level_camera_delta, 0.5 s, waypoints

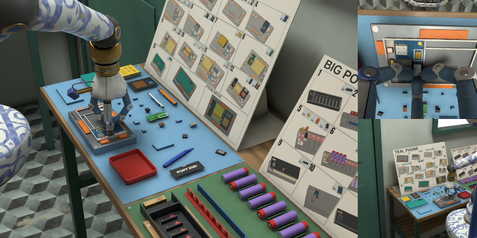R -171 684 1058, 0 100 0, -1 0 100, 7, tips 0 -14 133, 12 7 133, -6 3 132. Base. Camera 717, 0 53 85, 100 0 0

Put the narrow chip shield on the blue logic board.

R500504501500500500499t500500500i500499500m500500499
